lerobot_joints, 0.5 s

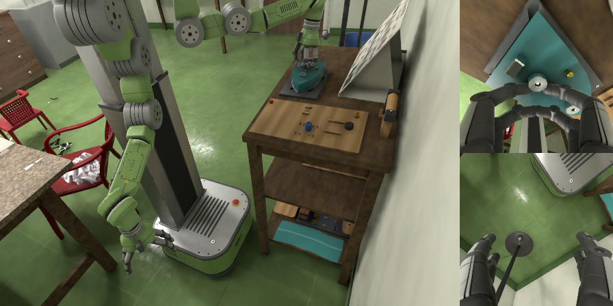R joints 68 -35 39 79 149 99 29, 174 -430 689, 0 0 -100, 60 80 0, 126, tips 18 -74 147, 18 74 147, -18 74 147, -18 -74 147. L joints 39 -11 89 20 126 146 -145, 395 427 922, -13 -20 -97, 66 -74 7, 14, tips 18 16 131, 18 -14 130, -18 -6 128, -18 5 128. Torso joints 733. Base. Camera 692 -651 1483, -42 61 -67, 88 45 -14
{"right_j1.pos": 67.8, "right_j2.pos": -34.7, "right_j3.pos": 38.8, "right_j4.pos": 78.6, "right_j5.pos": 149.5, "right_j6.pos": 99.5, "right_j7.pos": 28.8, "right_grip.pos": 100, "right_thumb_x.pos": 18.4, "right_thumb_y.pos": -73.9, "right_thumb_z.pos": 146.7, "right_index_x.pos": 18.4, "right_index_y.pos": 73.7, "right_index_z.pos": 146.7, "right_middle_x.pos": -18.4, "right_middle_y.pos": 73.7, "right_middle_z.pos": 146.7, "right_ring_x.pos": -18.4, "right_ring_y.pos": -73.7, "right_ring_z.pos": 146.7, "left_j1.pos": 38.9, "left_j2.pos": -10.7, "left_j3.pos": 89.0, "left_j4.pos": 20.3, "left_j5.pos": 126.3, "left_j6.pos": 145.9, "left_j7.pos": -144.8, "left_grip.pos": 11, "left_thumb_x.pos": 18.4, "left_thumb_y.pos": 15.8, "left_thumb_z.pos": 130.9, "left_index_x.pos": 18.4, "left_index_y.pos": -13.8, "left_index_z.pos": 129.9, "left_middle_x.pos": -18.4, "left_middle_y.pos": -5.6, "left_middle_z.pos": 127.5, "left_ring_x.pos": -18.4, "left_ring_y.pos": 5.4, "left_ring_z.pos": 127.9, "t1.pos": 732.7, "forward.pos": 0.0, "left.pos": 0.0, "turn_left.pos": 0.0}

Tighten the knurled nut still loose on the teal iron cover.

{"right_j1.pos": 67.8, "right_j2.pos": -34.7, "right_j3.pos": 38.8, "right_j4.pos": 78.5, "right_j5.pos": 149.5, "right_j6.pos": 99.5, "right_j7.pos": 28.8, "right_grip.pos": 100, "right_thumb_x.pos": 18.4, "right_thumb_y.pos": -73.8, "right_thumb_z.pos": 146.7, "right_index_x.pos": 18.4, "right_index_y.pos": 73.6, "right_index_z.pos": 146.7, "right_middle_x.pos": -18.4, "right_middle_y.pos": 73.6, "right_middle_z.pos": 146.7, "right_ring_x.pos": -18.4, "right_ring_y.pos": -73.6, "right_ring_z.pos": 146.7, "left_j1.pos": 40.2, "left_j2.pos": -11.2, "left_j3.pos": 85.0, "left_j4.pos": 27.9, "left_j5.pos": 128.8, "left_j6.pos": 147.5, "left_j7.pos": -129.0, "left_grip.pos": 18, "left_thumb_x.pos": 18.4, "left_thumb_y.pos": 22.4, "left_thumb_z.pos": 130.2, "left_index_x.pos": 18.4, "left_index_y.pos": -19.6, "left_index_z.pos": 129.0, "left_middle_x.pos": -18.4, "left_middle_y.pos": -15.5, "left_middle_z.pos": 128.3, "left_ring_x.pos": -18.4, "left_ring_y.pos": 15.8, "left_ring_z.pos": 128.6, "t1.pos": 732.7, "forward.pos": 0.0, "left.pos": 0.1, "turn_left.pos": 0.0}
